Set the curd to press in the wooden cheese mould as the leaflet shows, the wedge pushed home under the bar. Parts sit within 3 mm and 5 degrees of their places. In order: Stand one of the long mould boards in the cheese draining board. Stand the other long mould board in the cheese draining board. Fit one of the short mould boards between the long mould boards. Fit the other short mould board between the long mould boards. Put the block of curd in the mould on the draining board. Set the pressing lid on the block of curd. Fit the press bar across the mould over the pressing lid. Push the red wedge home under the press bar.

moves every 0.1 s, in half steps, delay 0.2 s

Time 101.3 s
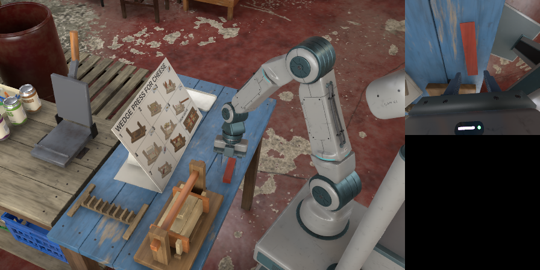C545 R523760466493595471597500476052e569632451

R500534500
R500528500
R500518500
R500508500
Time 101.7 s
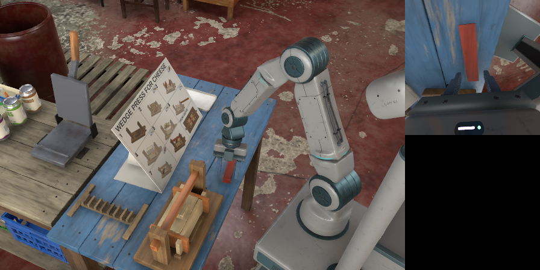C545 R523766466493595470597500476052e566635455

hold
hold
R500500500500498500460
R500500500500498500460
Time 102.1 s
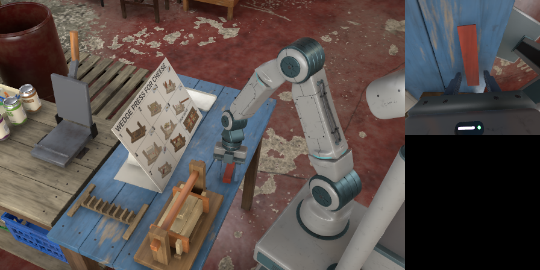C545 R523768466493595470597500476052e564636457

R500500500500500500460
R500500500500500500490
R502500499500500500490
R500500500500500500490
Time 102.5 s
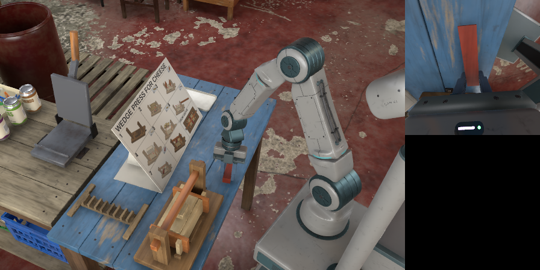C545 R523768466493595471597500476027e564636457

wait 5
R500480500
R500460500500498500500
R503434497500488500500
R508420491500476500500
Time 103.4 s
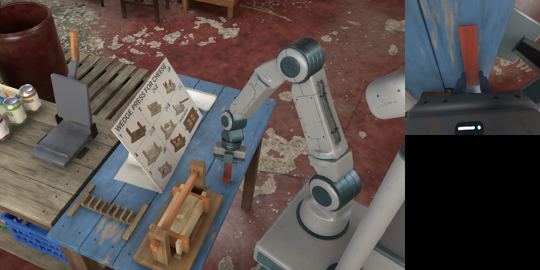C545 R523767466493595470597500476027e565636456

R519424470500466500500
R533440443500460500500
R546460421499458498500
R553470411499458498500
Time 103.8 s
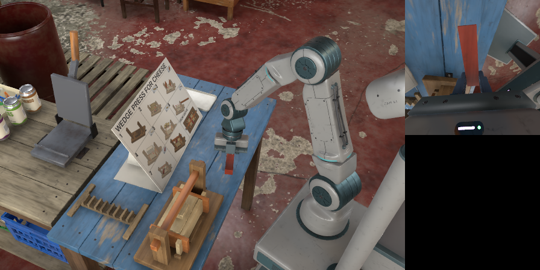C545 R524753464497595470600500490027e572629446

R553476408499460498500
R546478409500460500500
R531478413500458500500
R517478418499458498500
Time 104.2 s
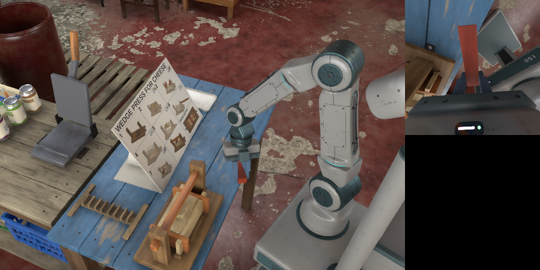C545 R534746447506595470598500519027e581624433

R501478423499458498500
R485480429497460500500
R469480432498460501500
R456480435500460500500
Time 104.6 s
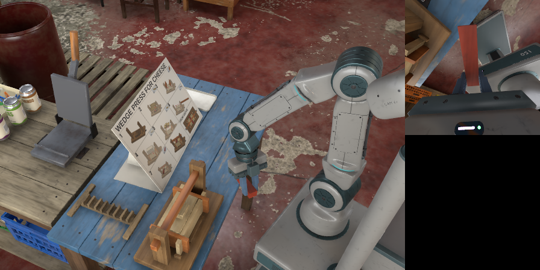C545 R538741430514595474589499546027e587622423

R445480439500458500500
R437480441497458500500
R431480443497460500500
R432482445500460500500
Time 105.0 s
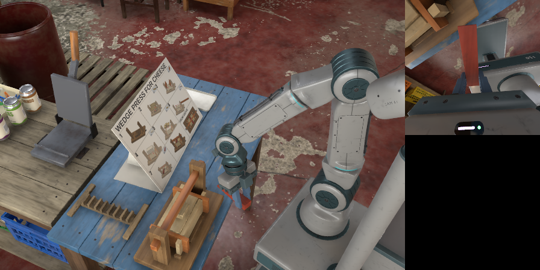C545 R530737416521595479572499569027e583623422

R440488451500464500500
R452498462498470501500
R471508478498478501500
R489516491498486501500
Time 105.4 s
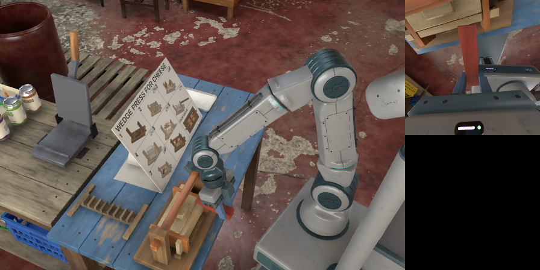C545 R516734405527595485550499586027e571625426

R499514498e486506512
R500506500500498500500
hold
hold
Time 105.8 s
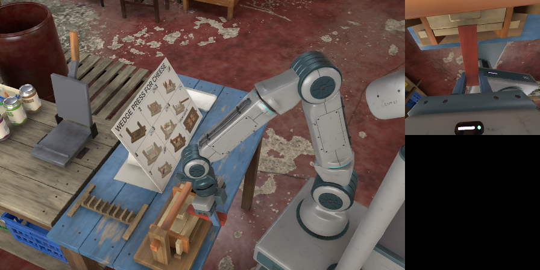C545 R513737402528595487540501592027e565628428

hold
R482500510
R462502517
R444504524
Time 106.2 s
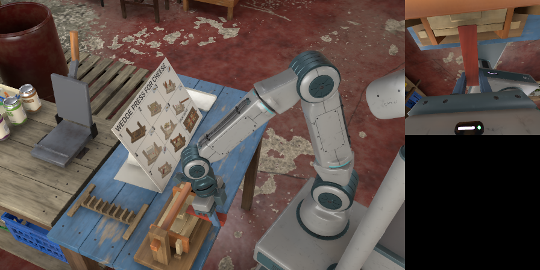C545 R513737402528595487540500592027e565628428

R443504525
R447504524
R454504520
R463504515
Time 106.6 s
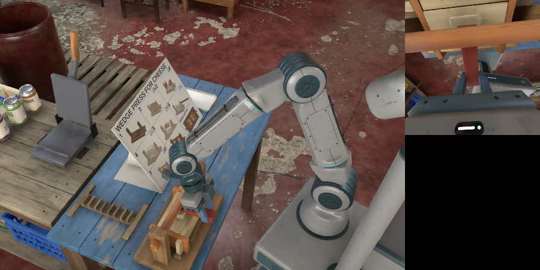C545 R503737406529595487540500592027e558631432

R471502512
hold
R494500502501500502500
hold
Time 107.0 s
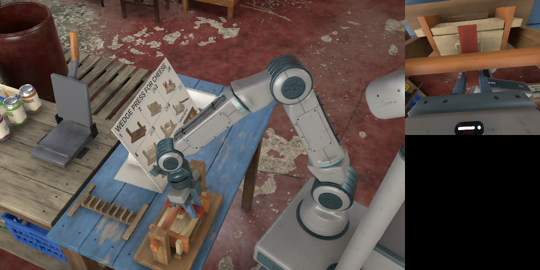C545 R495738410528595488540500592027e551635434

hold
hold
R497500503
R493500504
